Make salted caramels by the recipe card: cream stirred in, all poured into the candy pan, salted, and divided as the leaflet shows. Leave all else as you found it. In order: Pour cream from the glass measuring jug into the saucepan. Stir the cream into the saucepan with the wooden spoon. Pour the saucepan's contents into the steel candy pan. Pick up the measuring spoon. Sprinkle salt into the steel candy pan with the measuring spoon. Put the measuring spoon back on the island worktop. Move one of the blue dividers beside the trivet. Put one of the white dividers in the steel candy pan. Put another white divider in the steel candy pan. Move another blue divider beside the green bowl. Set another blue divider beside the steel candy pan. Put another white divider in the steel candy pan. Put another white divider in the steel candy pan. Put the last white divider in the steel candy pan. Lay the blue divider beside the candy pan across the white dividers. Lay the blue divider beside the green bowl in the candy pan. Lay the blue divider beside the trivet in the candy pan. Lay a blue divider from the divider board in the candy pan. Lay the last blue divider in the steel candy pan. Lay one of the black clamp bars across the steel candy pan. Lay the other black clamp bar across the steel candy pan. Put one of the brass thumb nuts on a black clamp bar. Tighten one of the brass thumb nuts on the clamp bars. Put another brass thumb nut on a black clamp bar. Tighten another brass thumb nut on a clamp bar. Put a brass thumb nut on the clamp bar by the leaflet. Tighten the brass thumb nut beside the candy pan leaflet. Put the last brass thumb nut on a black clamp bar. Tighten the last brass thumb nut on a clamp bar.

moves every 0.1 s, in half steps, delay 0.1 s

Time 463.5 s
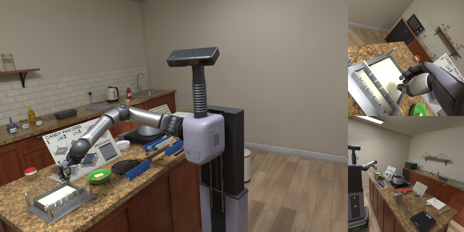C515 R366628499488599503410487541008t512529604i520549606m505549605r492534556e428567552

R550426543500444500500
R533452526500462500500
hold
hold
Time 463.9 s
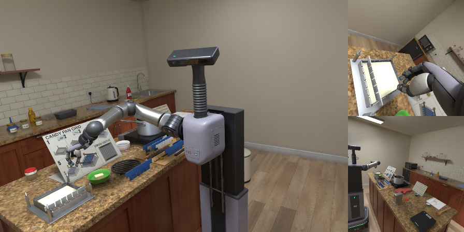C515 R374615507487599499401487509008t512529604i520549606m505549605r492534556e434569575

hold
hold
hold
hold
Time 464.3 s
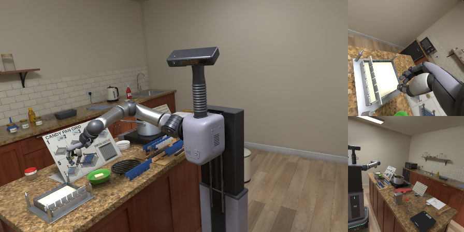C515 R374615506487599499401487507008t512529604i520549606m505549605r492534556e434569576

R502498500
hold
hold
R502500500 B498500498
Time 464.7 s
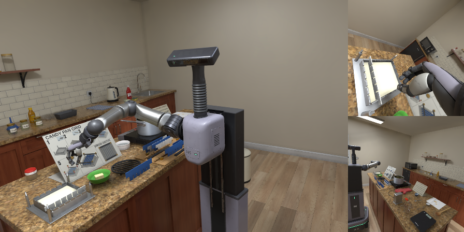C515 R374614507487599499401487507008t512529604i520549606m505549605r492534556e434570576

B491500488
B479500472
B467500456
B457500444
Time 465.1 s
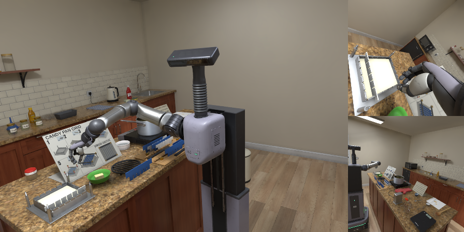C515 R375615515488599500401488511008t512529604i520549606m505549605r492534556e439570583

B452501437
B450502434
R501498494 B453502437
B460501446
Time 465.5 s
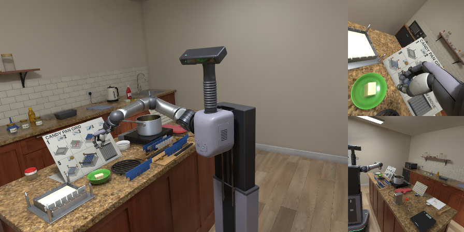C515 R392615559487599501405487529008t512529604i520549606m505549605r492534556e465570612

B470500460
B482500476
B492499488
B491496486
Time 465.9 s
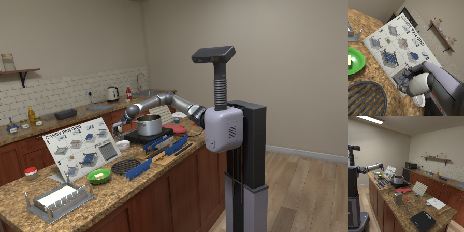C515 R407614586487599503409487540008t512529604i520549606m505549605r492534556e486570630

B481492472
B468489455
B459486443
B454484436
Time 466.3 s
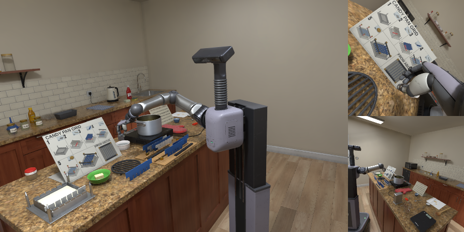C515 R414615603489599505413488548008t512529604i520549606m505549605r492534556e499570642

B454484434
B457486439
B464488448
B473491462
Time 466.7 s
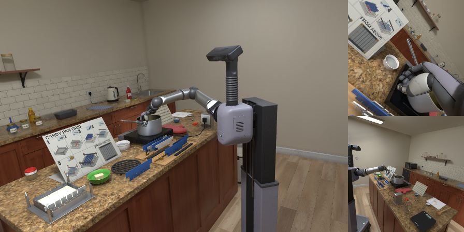C515 R444615646489599506424487563008t512529604i520549606m505549605r492534556e532570666

B485495479
hold
hold
hold
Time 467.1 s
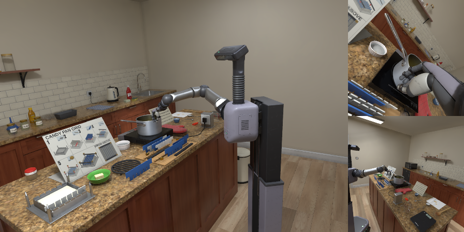C515 R458614660489599507429487569008t512529604i520549606m505549605r492534556e547569674

hold
hold
hold
hold
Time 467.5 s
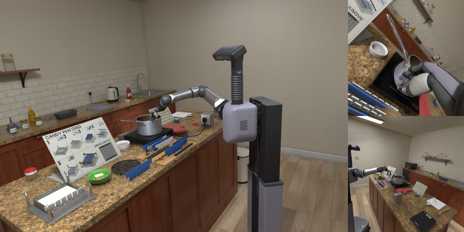C515 R457615659489599507429487569008t512529604i520549606m505549605r492534556e546570674

hold
R524502525502498500500t500497500i500503500m500503500
R547504553
R563514571502496500500
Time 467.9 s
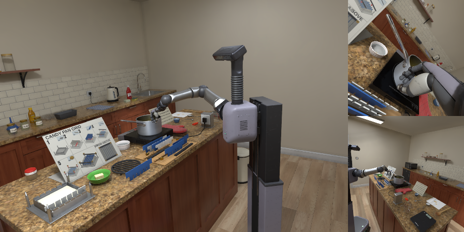C515 R457615660489599508428487569009t512529604i520550606m505550605r492534556e548571675

R563528569502496498500
R554550558504496498500
R542568545
R527580529e538574504
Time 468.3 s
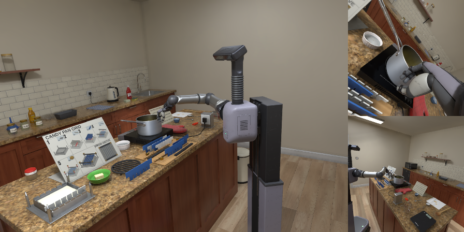C515 R468619673489599508427486567013t512526604i520552606m505552605r492534556e560588681

R516580516e526540501
R508560505
R504534500
hold
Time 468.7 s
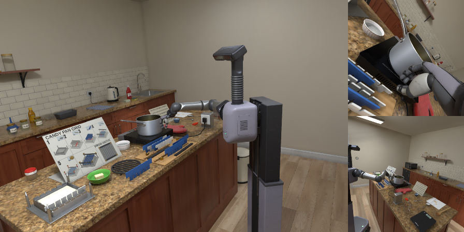C515 R472633677490599509426486566014t512526604i520552606m505552605r492534556e566598682

R500504498
hold
hold
hold
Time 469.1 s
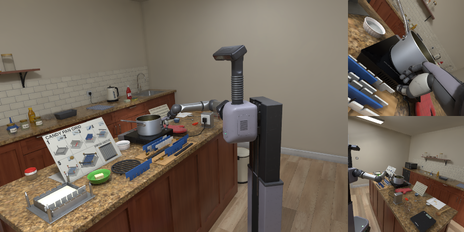C515 R472635677490599509427486566014t512526604i520552606m505552605r492534556e566599682

hold
hold
R498498496
hold
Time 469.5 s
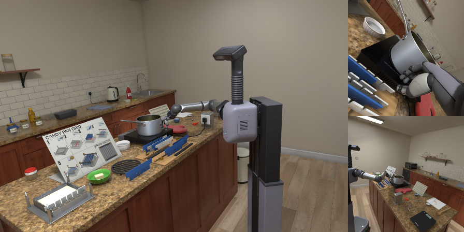C515 R472635677490599509427486566014t512526604i520552606m505552605r492534556e566599682

hold
hold
R491522493500498500500
R485546490500496500500
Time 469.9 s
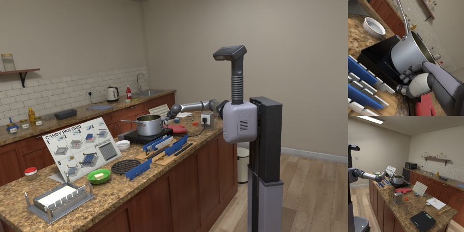C515 R472635677490599509427486566014t512526604i520552606m505552605r492534556e566598682

R485556490
R491546493
R496536496
R500530496
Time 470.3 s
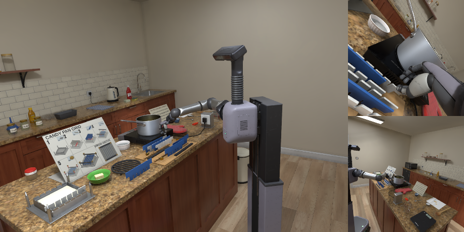C515 R469644676490599509425486565014t512526604i520552606m505552605r492534556e563595682

R502528498
R500526498
R500518498
hold
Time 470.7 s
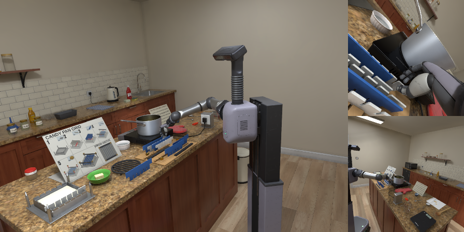C515 R469649676489599509425486565013t512526604i520552606m505552605r492534556e562594682

Rm500501501
Rm500502501
Rm500503501
Rt501504500i500495500m500498501
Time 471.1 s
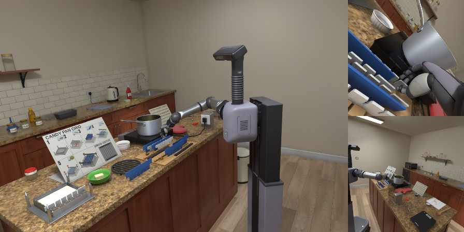C515 R469650675489599509425486565012t512526604i520552606m505550604r492534556e561593682

Rt501505500i500494500m500497501
Rt500505500i500494499m500496500
Rt500505500i500493500m500495500
Rt500504500m500495500
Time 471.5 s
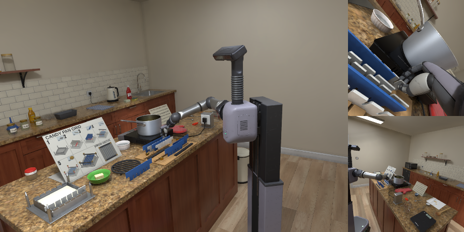C515 R469650676489599509425486565004t513531604i520547605m505547605r492534556e561593682

Rt500501499i499498499m500499499
Rt501513495i498495497m499495496r500500499
Rt503525487i497491494m499490493r500500497
Rt505532482i497488493m499486492
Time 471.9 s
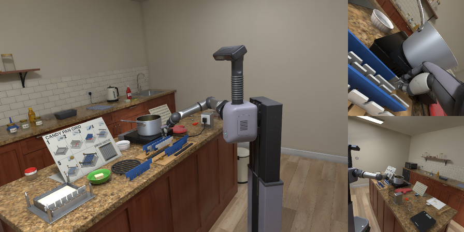C515 R469650676489599509425486565000t512531604i519542606m505545605r492534555e561593682

Ri497487492m499487492
Rt505529484i497485492m499486492r500500498
Rm499485492r500500498
R500496498r500500498
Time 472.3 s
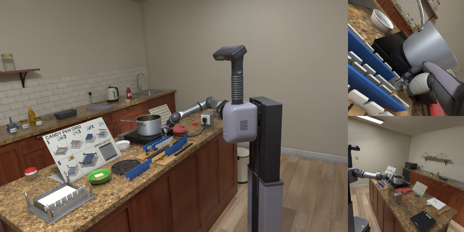C515 R469650676490599509425486565000t512535603i519544605m506545604r492534552e561593682

R500484498
R500466498r500500498
R500442498
R500426498
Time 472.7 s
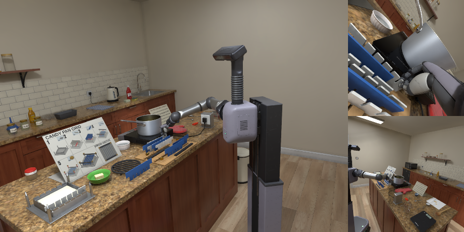C515 R469648676490599509425486565000t512535603i519544605m504544605r492534550e562594682

R500418498r500501498
R500422498
R500442498
R500464498
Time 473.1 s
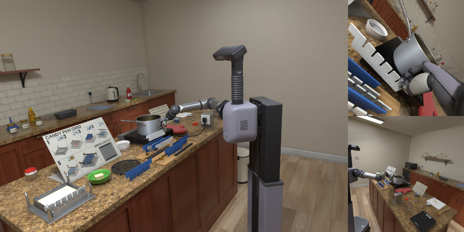C515 R469635676489599509425486565000t512535603i519544605m504544605r492535548e563595682

Rt504528484r499501499
hold
hold
hold
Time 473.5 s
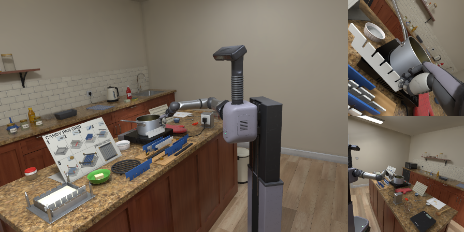C515 R469630676490599509425486565000t512535603i519544605m504544605r491536547e563594682

hold
R502468498
R502438498
R500414496
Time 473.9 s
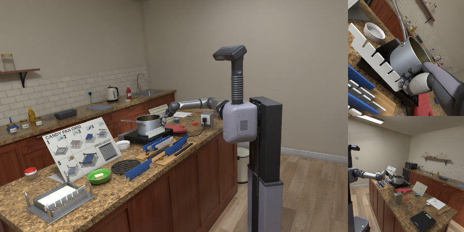C515 R469629676490599509425486565000t512535603i519544605m504544605r491536547e563594682

R500416496
R500440498
hold
hold
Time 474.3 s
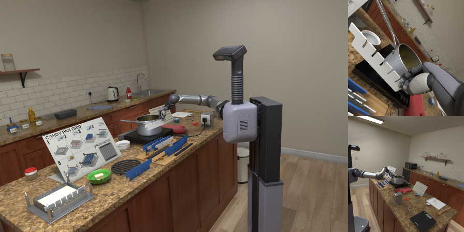C515 R469615675489599509425486565000t512535603i519544605m504544605r491536547e562591682

R500498498
Rt503528485m500486491
hold
B504501506
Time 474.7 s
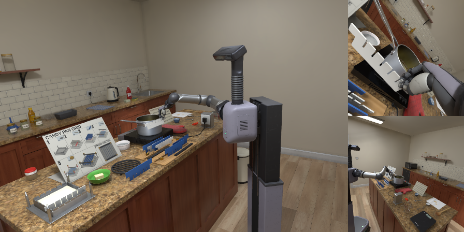C515 R469614676490599509425486565000t512535603i519544605m504544605r491536547e561590682

B511502517
B519503530
B527504541
B534506551
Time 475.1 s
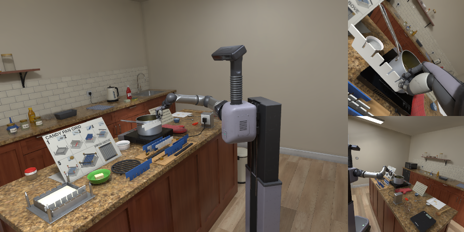C515 R461614669489599508422486561000t512534603i519544605m504544604r491536547e552590679

B539508560
B543509568
B546509573
B548510576
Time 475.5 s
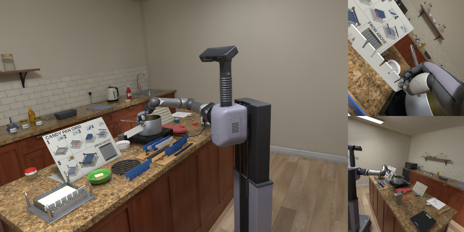C515 R430615639488599506413486547000t512534603i519544605m504544604r491536547e518590665

B549511577
B548510576
B546510574
B543509569
